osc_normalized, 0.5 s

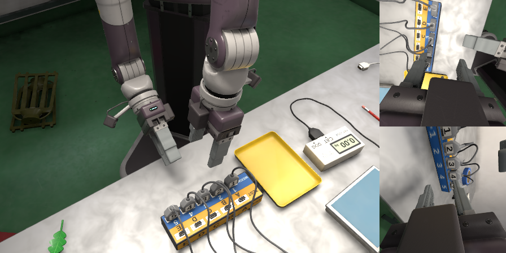R 422 206 879, 53 68 -50, 32 39 86, 40. L 432 288 968, 14 -10 -99, -62 -78 -1, 60. Camera 800 400 1486, -60 -24 -76, -36 93 -1

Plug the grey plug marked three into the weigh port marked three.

done
